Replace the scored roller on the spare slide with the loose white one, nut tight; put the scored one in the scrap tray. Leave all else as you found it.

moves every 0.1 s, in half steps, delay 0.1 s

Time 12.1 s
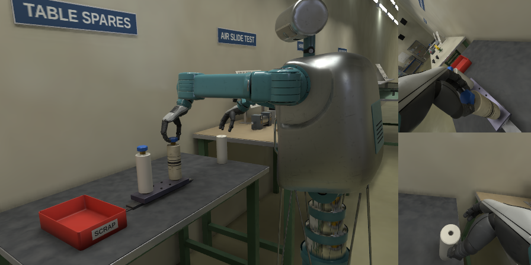C511 R535571644459590483462500593080t515499624i521594625m504594625e636545628 L472564561499600500582500558033t510478624i524432625m504428625e494507503

L503502498499610498500t498501499i500498500m500498500
L502500499500616500500t499505499i500495500m500494500
L502500499500616500500t503508500i498491500m500493500
L503498500502616499500t505505501m500496500
L501498502502616499500t505502501i498496500m500499500e484504406
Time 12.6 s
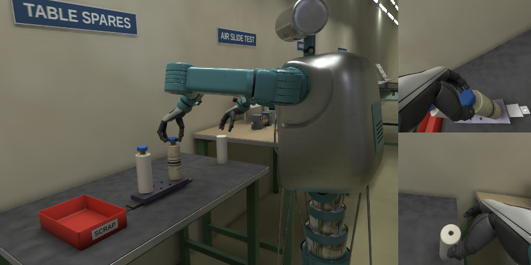C511 R535571644459590483462500593080t515499624i521594625m504594625e637545628 L472565561500600499592500461048t512485624i523423625m504422625e486503479

L500498500502614499500m500501500
L500496500502604499500t502499500
L500498500503590500500t501499500
L500498500503584500500
L497498500503580500500
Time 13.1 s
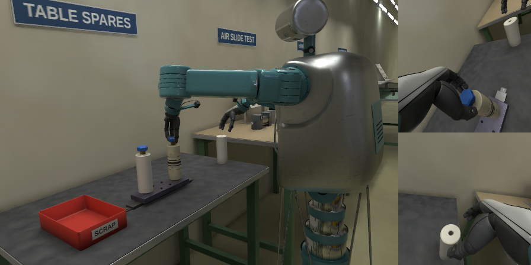C511 R536571644459590483462500593080t515499624i521594625m504594625e637545628 L473565560500600499526499404047t515484624i522423625m504422625e485506466

L497498500502580499500
L497498500500584500500e501550530
L498498501501594502500e504560556
L500502500500600500500t500497500i499502500m500503500
L500502500500602500500t500495500i499508500m500505500
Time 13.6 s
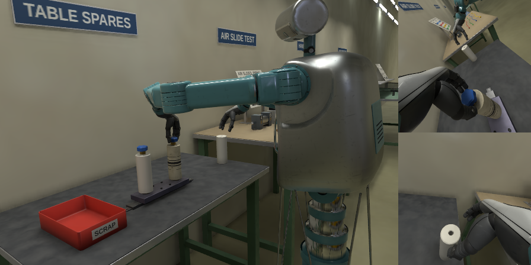C511 R535571644459590483462500593080t515499624i521594625m504594625e636545628 L472564560500600500449500414046t515484624i522423625m504423625e485517476

L500500500500600500500i500504500
L502500499498568501500t500496500i500504500m500505500
L503498500500530503500t500497500i500499500m500505500
L499498498t500499500i500501500m499500500
L499500498498500501500t501486497i500508499m500503499
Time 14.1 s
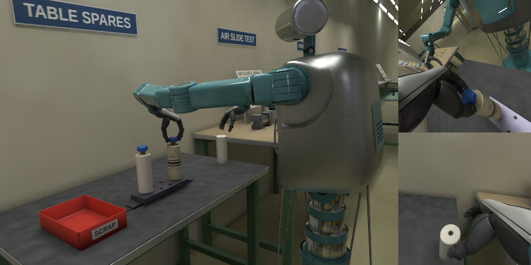C511 R535571644459590483462500593080t515499624i521594625m504594625e636545628 L472564560500600501414501449035t515479624i521428625m504430625e490517493

Lt503469490i499520495m500508497
L498500501498484501500t505457481i499529490m501515495
L498500501498448501500t504460483i499526490m501513495
L500500500500416500500t504463485i499525491m501512496e472502394
L500498500502402499500t503467488i498522493m500510497
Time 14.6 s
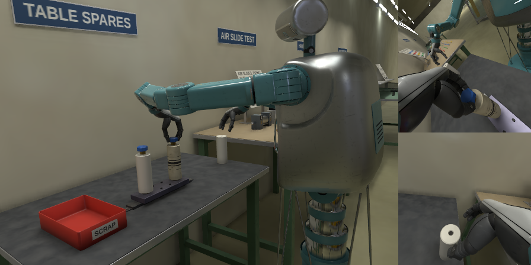C511 R536571644459590483462500593080t515499624i521594625m504594625e637545628 L472564560499600499436499423029t515475624i522431625m504431624e486518481

L501500502502398499500t503472491i498518495m500509498
L501500502500402500500t503478494i498514496m500507498
L501500502502410499500t502483496i499511498m500505499
L501500502502414499500t502489498i499508499m500503499
L503500500500412500500t502490498i500506499m500502499
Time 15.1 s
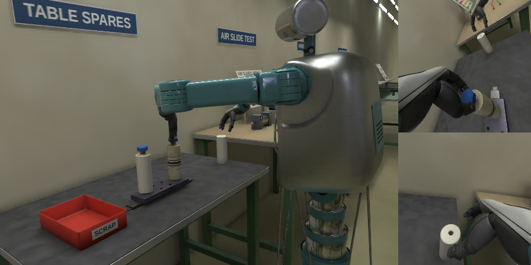C511 R535571644459590483462500593080t515499624i521594625m504594625e637545628 L473564560500600500516500401031t514477624i521431625m504431625e485513465

L501500502500410500500t503491498
L501500502502402499500t503490498
L501500502502392499500t503486497i499509498m501504499
L500500503500386500500t503482496i499512497m501506499e507496579
L500500503499384498500t504481495i499513496m500506498
